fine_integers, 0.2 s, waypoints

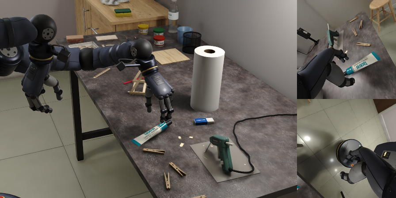R 420 115 213, 2 53 -85, -23 -82 -52, 28, tips 15 25 124, 23 68 125, 6 68 125, -10 40 66, -21 39 60. L 564 437 69, -1 0 -100, -96 26 1, 61, tips 15 -9 125, 24 -84 125, 6 -84 125, -10 -40 66, -22 -39 59. Camera 1206 -573 789, -49 73 -49, 83 56 2
42045,11488,21306,-25698,3081,582,2816,1511,2496,12392,2345,6819,12505,583,6805,12520,-1018,4030,6562,-2125,3873,5975,56355,43712,6940,19001,-24920,-17,6058,1452,-876,12454,2398,-8417,12526,594,-8449,12547,-970,-4007,6628,-2168,-3939,5919

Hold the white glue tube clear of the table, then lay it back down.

42023,11500,21316,-25696,3078,585,2818,1523,2485,12394,2344,6823,12504,581,6809,12517,-1020,4022,6565,-2061,3887,5903,57041,42985,6314,19401,-24782,17,6076,1458,-884,12455,2396,-8435,12526,591,-8440,12546,-971,-4018,6596,-2150,-3941,5924
